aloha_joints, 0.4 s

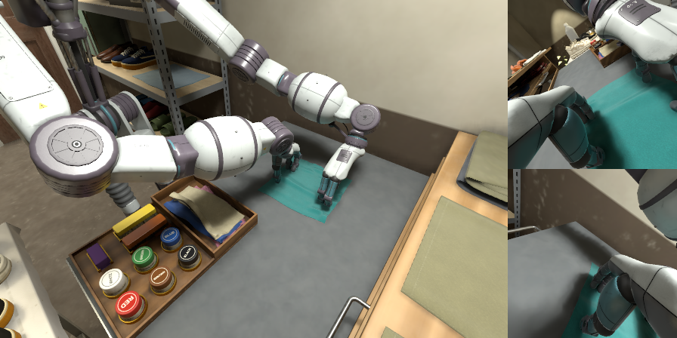R joints 58 12 -86 77 66 -43 -22, 549 229 20, -1 0 -100, 12 99 0, 63, tips 21 16 154, 29 99 155, 6 100 154. L joints 49 21 -33 49 75 -81 -94, 726 210 20, 1 -1 -100, 11 99 -1, 64, tips 21 -16 153, 30 -100 154, 6 -100 154. Torso joints 562. Base. Camera 804 -412 606, -39 66 -64, 87 50 -2
[0.862, 0.372, -0.577, 0.855, 1.301, -1.414, -1.648, 0.54, 0.021, -0.016, 0.153, 0.030, -0.100, 0.154, 0.006, -0.100, 0.154, 1.014, 0.205, -1.493, 1.350, 1.149, -0.749, -0.386, 0.53, 0.021, 0.016, 0.154, 0.029, 0.099, 0.155, 0.006, 0.100, 0.154, 0.562, 0.000, 0.000, 0.000]

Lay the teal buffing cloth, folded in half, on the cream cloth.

[0.864, 0.373, -0.569, 0.852, 1.311, -1.416, -1.659, 0.53, 0.021, -0.017, 0.153, 0.030, -0.100, 0.154, 0.006, -0.100, 0.154, 1.016, 0.207, -1.492, 1.352, 1.144, -0.748, -0.385, 0.53, 0.022, 0.016, 0.153, 0.030, 0.100, 0.155, 0.006, 0.100, 0.154, 0.561, 0.000, 0.000, 0.000]
